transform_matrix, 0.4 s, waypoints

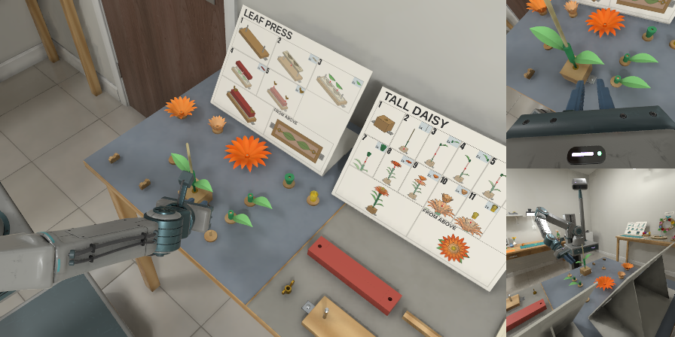R 484 -251 902, 60 43 -67, 58 -81 -1, 20. Camera 174 -798 1793, 41 47 -78, 76 -65 0
matrix: 0.550 0.580 0.602 0.484 0.385 -0.815 0.434 -0.251 0.742 -0.007 -0.671 0.902; gripper: 0.020

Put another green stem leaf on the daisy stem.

matrix: 0.321 0.874 0.364 0.531 0.580 -0.485 0.654 -0.297 0.749 0.001 -0.663 0.876
